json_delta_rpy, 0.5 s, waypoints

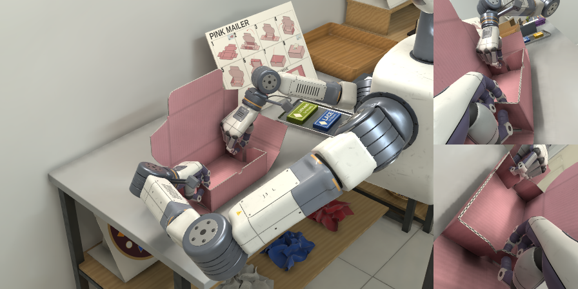R 538 -53 35, 12 -5 -99, 17 98 -3, 0, tips 15 36 106, 20 51 108, 6 46 61, -10 42 56, -22 42 51. L 494 161 40, -21 -41 -89, -25 90 -36, 0, tips 15 -38 100, 20 -53 108, 7 -45 64, -10 -43 57, -21 -41 52. Base. Camera -240 1121 967, 49 -68 -54, -81 -59 0

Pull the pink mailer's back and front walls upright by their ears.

{"right": {"position": {"x": -11.2, "y": -9.1, "z": 75.7}, "rotation": {"roll": 7.0, "pitch": 1.3, "yaw": 3.0}, "grip": 0.28, "thumb": {"thumb_x": 0.0, "thumb_y": -17.9, "thumb_z": 1.4}, "index": {"index_x": -3.1, "index_y": 24.3, "index_z": -0.1}, "middle": {"middle_x": 0.0, "middle_y": -2.0, "middle_z": 7.3}, "ring": {"ring_x": 0.0, "ring_y": -2.0, "ring_z": 6.0}, "little": {"little_x": 0.5, "little_y": -1.7, "little_z": 4.9}}, "left": {"position": {"x": -1.9, "y": -1.3, "z": -14.7}, "rotation": {"roll": 0.6, "pitch": 1.0, "yaw": 0.1}, "thumb": {"thumb_x": 4.2, "thumb_y": -10.2, "thumb_z": -2.6}, "index": {"index_x": 3.5, "index_y": 19.5, "index_z": -14.5}, "middle": {"middle_x": 0.0, "middle_y": 0.0, "middle_z": -1.1}, "ring": {"ring_x": 0.0, "ring_y": 0.1, "ring_z": -0.6}, "little": {"little_x": 0.4, "little_y": 0.0, "little_z": -0.2}}}
